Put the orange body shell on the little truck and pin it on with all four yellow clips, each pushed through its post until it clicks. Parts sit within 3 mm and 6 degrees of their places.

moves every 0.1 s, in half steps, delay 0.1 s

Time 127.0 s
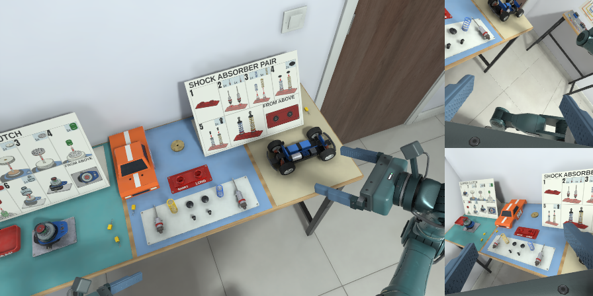C558 R549646332423538552560511580110e615696311 L457683278570551550571459443110e415699190

hold
B503498500
B511495500
B522489500
B533484500
B542480500
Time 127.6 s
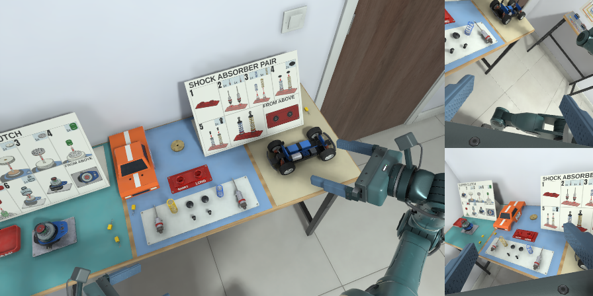C558 R546646341423538552560511580110e612696320 L454683287570551550571459443110e412699199

B549476501
B554474501
B556472500
B557472500
B555473501
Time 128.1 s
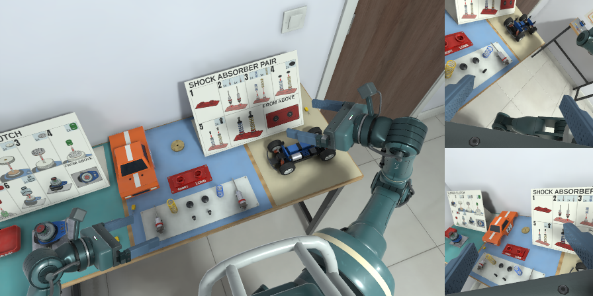C558 R537646369423538552559511580110e605696345 L445683315570551550571459443110e404699223

B551475501
B545478500
B537482500
B527487500
B517492500
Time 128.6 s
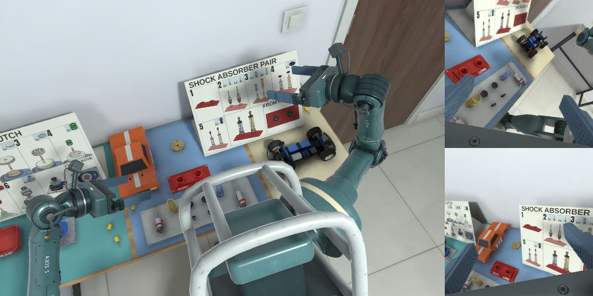C558 R528646397423538551559512580110e595696376 L436683343570551550571459443110e395699254

B507497500
hold
hold
hold
hold
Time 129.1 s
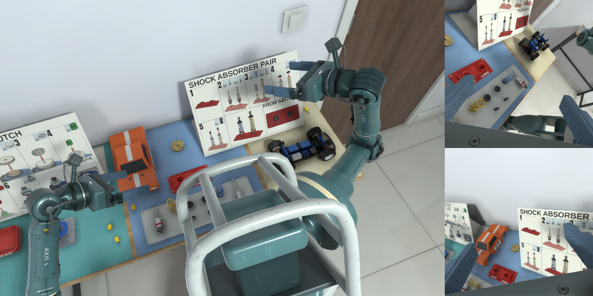C558 R528646398423538551559511580110e594696378 L436683344570551550571459443110e394699256

hold
hold
R469522510 L486512490499492506500
R439544520 L470524481499484514500
R417558524 L458532473498478521500
R407564525 L451538468497472525500
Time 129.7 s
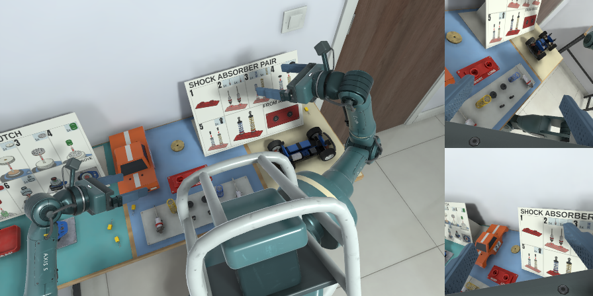C558 R519652401423538551559512580110e593700377 L431686342562556555578464449110e393698248

R401568526 L446542463495468527500
R403568526502500500500 L444542462493468526500
R411562525 L449540465490470524500
R420554521e511446516 L455536468490472522500
R428546517e512424522 L460530471491476518500
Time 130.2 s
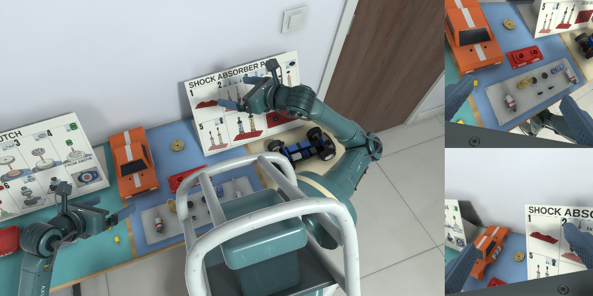C558 R493670408423538551559511580110e595694378 L417698332529571564596483476110e392694230

R438540516e500434524 L467524474490480514500
R448536516 L472522479490482512500
R452536515 L474520480492482512500
R444542515498500498500 L472522479492482512500
R423554514497504496500 L469524475490480512500
